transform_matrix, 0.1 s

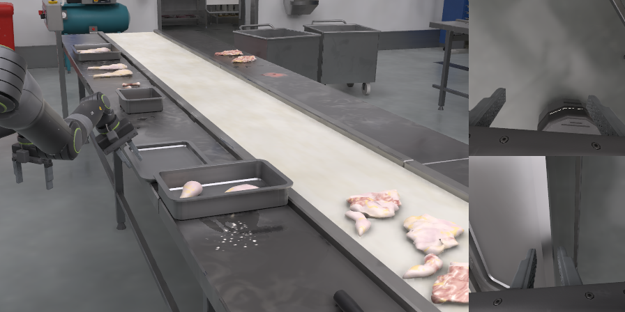R 732 -74 874, 45 -26 -86, -62 61 -50, 28. L 641 236 781, 0 0 -100, 0 -100 0, 110. Camera -651 -1046 1455, 86 40 -32, 42 -91 1
right matrix: -0.649 -0.615 0.447 0.732 -0.752 0.608 -0.255 -0.074 -0.115 -0.502 -0.858 0.874; gripper: 0.028
left matrix: 1.000 0.000 -0.002 0.641 0.000 -1.000 0.000 0.236 -0.002 0.000 -1.000 0.781; gripper: 0.110

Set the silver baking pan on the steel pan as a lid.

right matrix: -0.648 -0.615 0.449 0.733 -0.752 0.608 -0.254 -0.074 -0.117 -0.503 -0.857 0.870
left matrix: 1.000 0.000 -0.001 0.642 0.000 -1.000 0.001 0.236 -0.001 -0.001 -1.000 0.781
